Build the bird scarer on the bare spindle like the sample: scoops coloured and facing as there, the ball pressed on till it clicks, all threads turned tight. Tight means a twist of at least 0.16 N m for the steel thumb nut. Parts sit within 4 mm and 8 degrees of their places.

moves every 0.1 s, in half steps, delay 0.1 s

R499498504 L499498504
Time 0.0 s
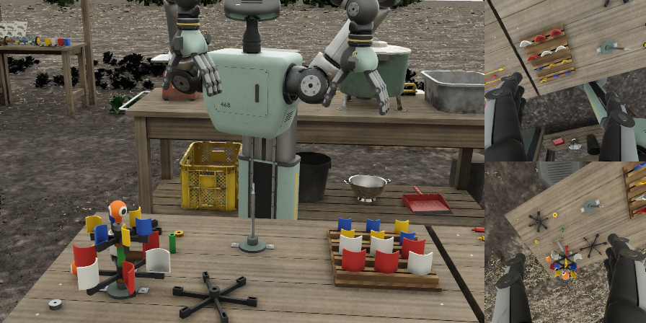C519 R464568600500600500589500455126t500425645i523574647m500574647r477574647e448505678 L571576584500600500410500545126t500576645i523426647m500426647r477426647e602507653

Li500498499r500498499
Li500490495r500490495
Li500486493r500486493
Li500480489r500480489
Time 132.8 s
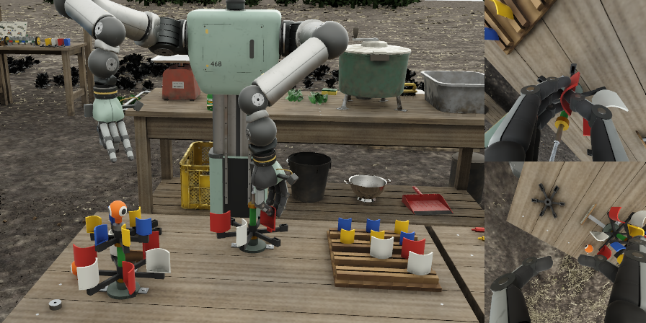C519 R411609591500600500551500414036t500473629i523599633m500526631r477602629e377516653 L520647581515598515430521431000t500506644i523499644m500490647r477497644e557539613

hold
hold
hold
L505498503
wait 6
L506502500
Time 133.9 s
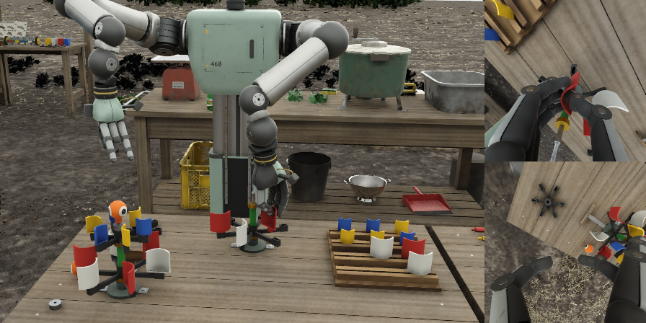C519 R411609591500600500551500414036t500473629i523599633m500526631r477602629e377516653 L520647581515598515430521431000t500506644i523499644m500490647r477497644e557539613

L510504497499498498500
L515506493
L516506491499496498500
L516506491
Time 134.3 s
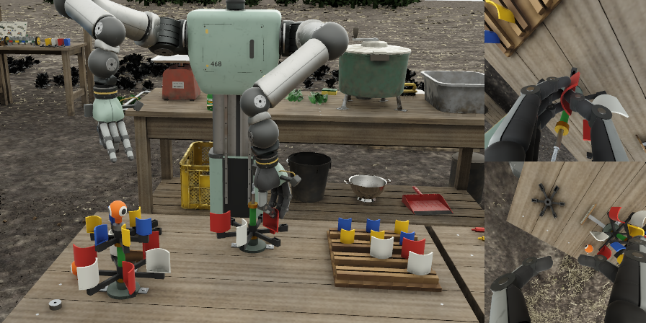C519 R411609591500600500551500414036t500473629i523599633m500526631r477602629e377516653 L522649580516598515431521431000t500506644i523499644m500490647r477497644e557540613

L513506494
L508508500
L504510501
L502510501
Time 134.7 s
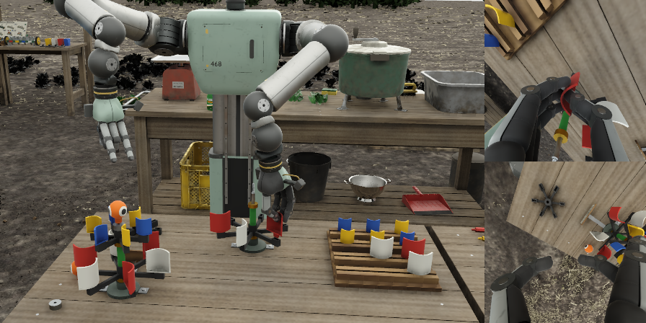C519 R411609591500600500551500414036t500473629i523599633m500526631r477602629e377516653 L524651578516598515432522430000t500506644i523499644m500490647r477497644e557541613

L501512504
L501514504
L501514504
L501512502
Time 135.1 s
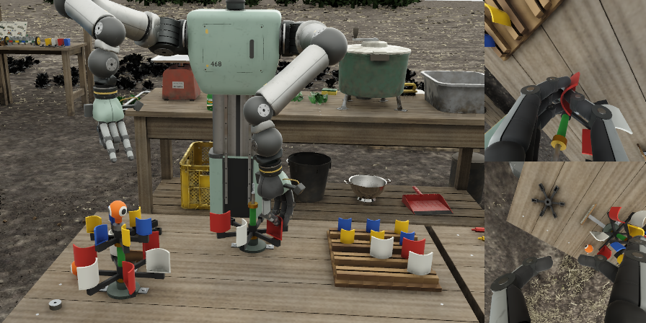C519 R411609591500600500551500414036t500473629i523599633m500526631r477602629e377516653 L524654578516598515432522430000t500506644i523499644m500490647r477497644e556543613

L502508501
hold
L503500503
hold
hold
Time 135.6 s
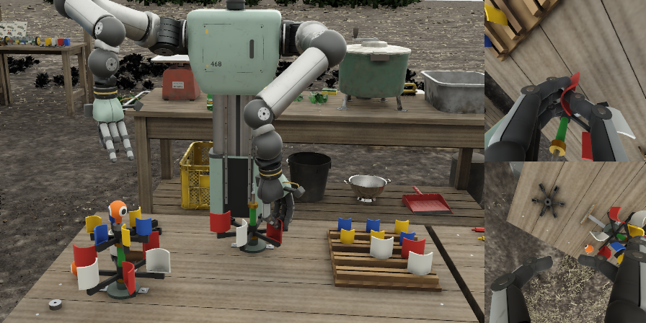C519 R411609591500600500551500414036t500473629i523599633m500526631r477602629e377516653 L524655578516598515432522430000t500506644i523499644m500490647r477497644e556545613

Lt500492496i500503498m500511495r500502499
Lt500497499i500501500m500504499r500501500
Lt500501500i500499500m500499500r500499500
hold
Lt500501500i500499500m500499500r500499500
Li500499500r500499500
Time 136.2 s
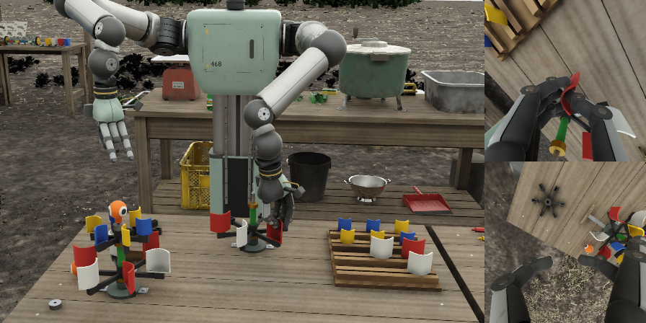C519 R411609591500600500551500414036t500473629i523599633m500526631r477602629e377516653 L524655578516598515432522430002t500508645i523498645m500488647r477496644e556545613

Lt500503500i500496500m500497500r500497500
Lt500509500i500490501m500493500r500492501
Lt500512499i500488501m500492499r500489501
Lt500508500i500490502m500496500r500491502
Li500494501m500499499
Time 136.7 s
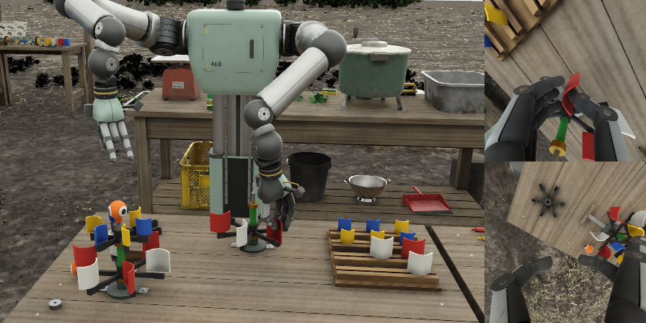C519 R411609591500600500551500414036t500473629i523599633m500526631r477602629e377516653 L524655578516598515432522430016t500515645i523488645m500482647r477488645e556545613

Li500497501m500502500
L501496502
L501482502r500499500
L502464501500498500500i500499500
L507444502498490499500
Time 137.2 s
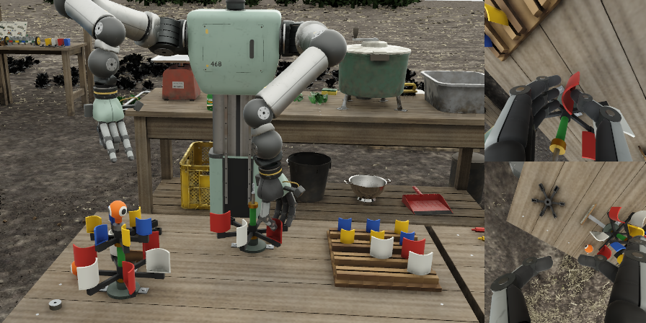C519 R411609591500600500551500414036t500473629i523599633m500526631r477602629e377516653 L524653578516598515432522430017t500518645i523484647m500483647r477484646e557542613

L515434502495478497500
L532448496488452495500
L548474494484428495500
L556490491482416495500
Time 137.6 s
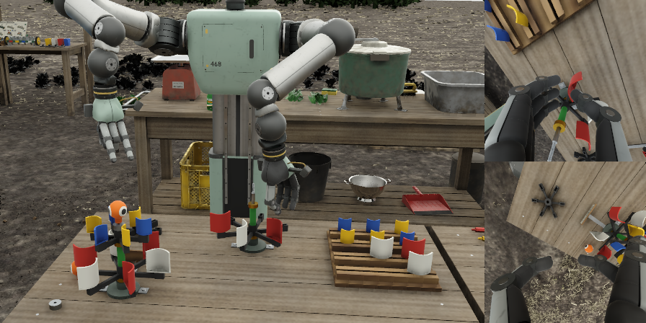C519 R411609591500600500551500414036t500473629i523599633m500526631r477602629e377516653 L527642578515598513448519417017t500518645i523484646m500483647r477484646e563537614

L558498491480414496500
L558498491480414496500e554508513
L556498493482414497500e544492514
L553498494483416499500e545492516
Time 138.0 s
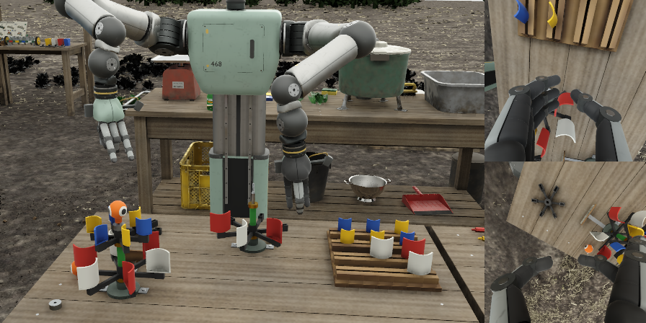C519 R411609591500600500551500414036t500473629i523599633m500526631r477602629e377516653 L541641575512599506515505401017t500518645i523484647m500483647r477484646e579538618

L554498492482414501500e550504518
L554498492484414503500
L556498491484412503500
L556498491485412505500
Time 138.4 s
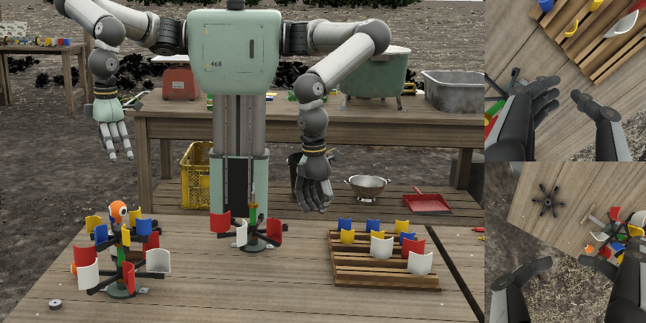C519 R411609591500600500551500414036t500473629i523599633m500526631r477602629e377517653 L550641573509600501565495424017t500518645i523484646m500483647r477484646e588538621

L554498492485412507500
L555498494485412507500
L555498494486412509500e539514526
L554498492486414510500e537512526
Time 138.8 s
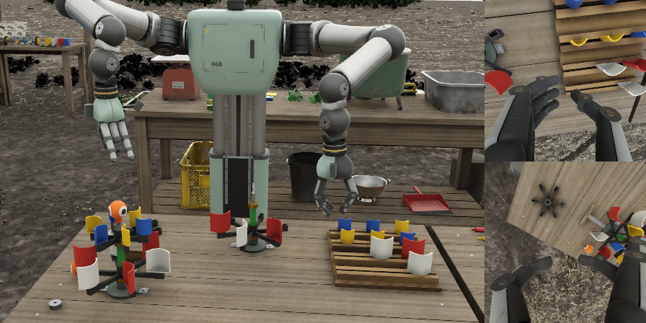C519 R411609591500600500551500414036t500473629i523599633m500526631r477602629e377517653 L564641571506600494599493489017t500518645i523484647m500483647r477484646e602543629

L552498492488416510500e535516525
L554498492489414512500e533512525
L554498492488414514500
L554498492488414516500
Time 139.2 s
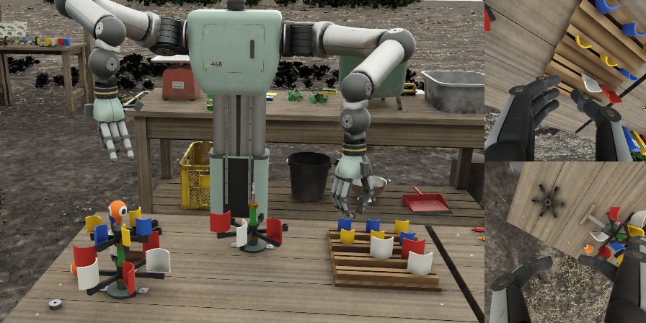C519 R411609591500600500551500414036t500473629i523599633m500526631r477602629e377516653 L574641569504599490590501543017t500518645i523484647m500483647r477484646e609545634

L553498494490416516500
L555500494491414517500
L552506492491418517500
L544534495493430517500
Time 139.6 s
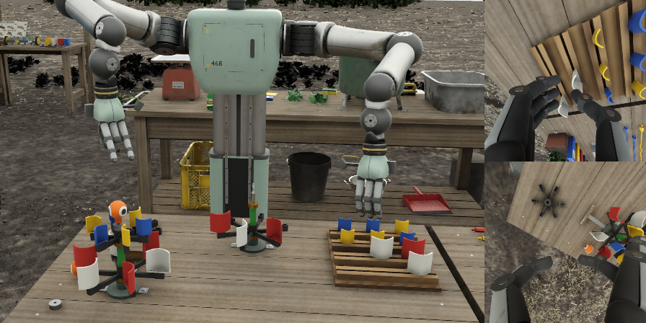C519 R411609591500600500551500414036t500473629i523599633m500526631r477602629e377516653 L585641567501599483545515588017t500518645i523484647m500483647r477484646e616548641

L532560496496446514500
L516558499498470507500
L502538501499490502500
L499518502
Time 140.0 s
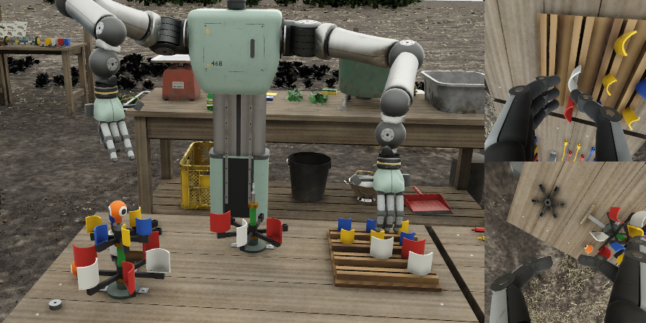C519 R411609591500600500551500414036t500473629i523599633m500526631r477602629e377516653 L593652565499598480505520598017t500518645i523484647m500483647r477484646e618554644

hold
hold
hold
L499498502
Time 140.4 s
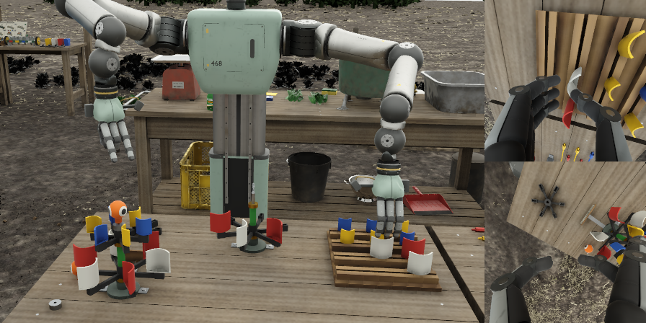C519 R411609591500600500551500414036t500473629i523599633m500526631r477602629e377516653 L593654565499598480505520598017t500518645i523484647m500483647r477484646e618555644

hold
L496498501
L494498502
hold
hold
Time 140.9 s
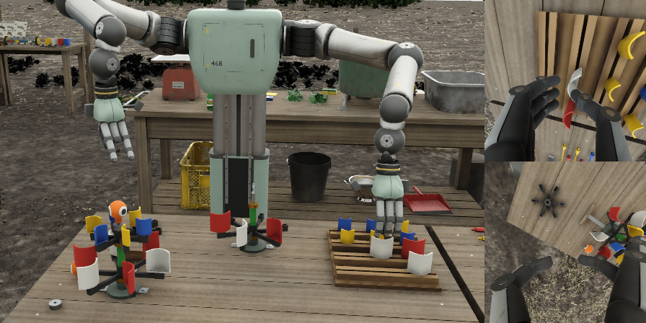C519 R411609591500600500551500414036t500473629i523599633m500526631r477602629e377516653 L592654565499598480505520598017t500518645i523484647m500483647r477484646e618556643

hold
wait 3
L501512502
L501528504498498499500
L499534504
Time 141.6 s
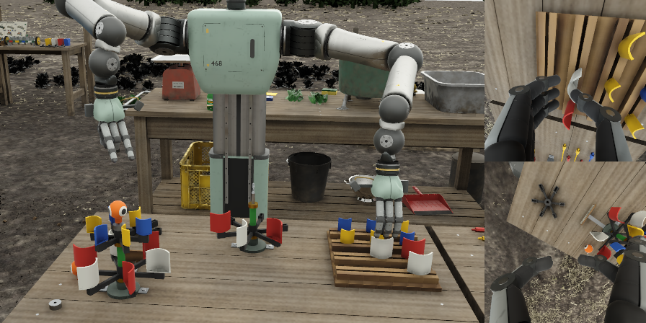C519 R411609591500600500551500414036t500473629i523599633m500526631r477602629e377516653 L592655565499598480505520598017t500518645i523484647m500483647r477484646e618556643

L497530503t500499500i500502500m500502500r500501500
L499520502t500495500i500505500m500505500r500504500
Lm500505500
L499500502t500495500i500505500m500505500r500504500
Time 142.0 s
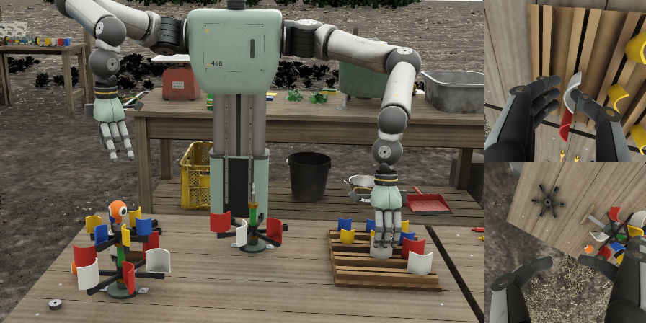C519 R411609591500600500551500414036t500473629i523599633m500526631r477602629e377516653 L592662565499598479504521598014t500517645i523485647m500485647r477485646e617559643

Lt500495500i500505500m500505500r500504500
Lt500495500i500505500m500505500r500504500
Lt500495500i500505500m500506500r500504500
Lt500495500i500505500m500506500r500505500
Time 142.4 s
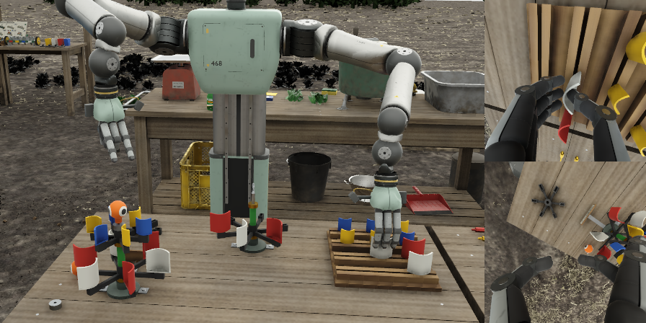C519 R411609591500600500551500414036t500473629i523599633m500526631r477602629e377516653 L592662565499598479504521598003t500511645i523491647m500490647r477489646e617559643

L499496502t500501500m500501499
L499484502t500499500i500501500m500503499r500499500
L497468503500504500500t500493497i500502499m500506497r500501499
L482458503503520497500t500486494i500505498m500509497r500504498
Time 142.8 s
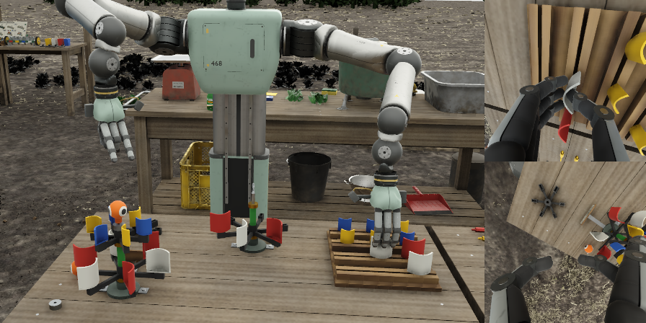C519 R411609591500600500551500414036t500473629i523599633m500526631r477602629e377516653 L592661565499598479504521598002t500511646i523495647m500491647r477493646e617559643

L462458505506538492500t500483491i500507496m500511495r500507497
L437464507509560489500t500485492e470476465
L421474508511576488500i500504498m500514494r500504498e456476453
L417478509511582488500m500515494e452480454
